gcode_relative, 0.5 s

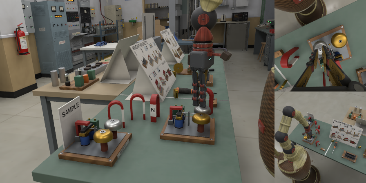R 399 -28 100, 0 0 -100, 44 90 0, 14. Base. Camera 444 798 400, 21 -93 -31, -98 -20 -5

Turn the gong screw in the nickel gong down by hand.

G91 G1 X-0.1 Y-0.4 Z-1.5 A0.0 B0.0 C0.0 S0.0
